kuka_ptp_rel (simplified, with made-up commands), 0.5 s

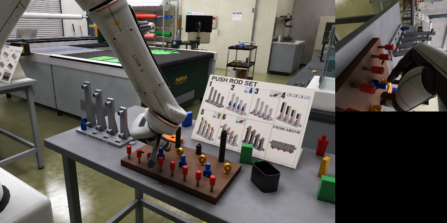R joints 30 28 124 -79 -64 -8, 602 -84 56, 72 0 -69, 0 100 0, 15, tips 22 40 177, 22 92 179, 9 61 105, -14 57 94, -31 55 84. Torso joints 575. Base. Camera -53 -539 462, 79 51 -33, 55 -83 2

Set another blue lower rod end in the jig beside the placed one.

PTP_REL {A1 -0.01, A2 1.90, A3 -0.33, A4 1.05, A5 0.20, A6 -1.98}
GRIP(0.3)
SET_thumb({thumb_x -0.8, thumb_y 7.1, thumb_z 0.0})
SET_index({index_x 1.0, index_y -10.5, index_z 0.2})
